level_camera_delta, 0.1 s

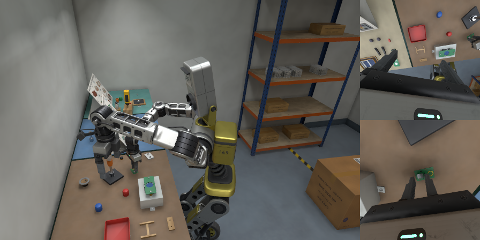R -257 959 1100, 0 100 0, -58 0 82, 25. L -255 593 698, 0 100 0, 18 0 98, 110. Base. Camera 991, 1 49 87, 100 -2 0

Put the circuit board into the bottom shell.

R500509500501499500500 L500500500 B500500500
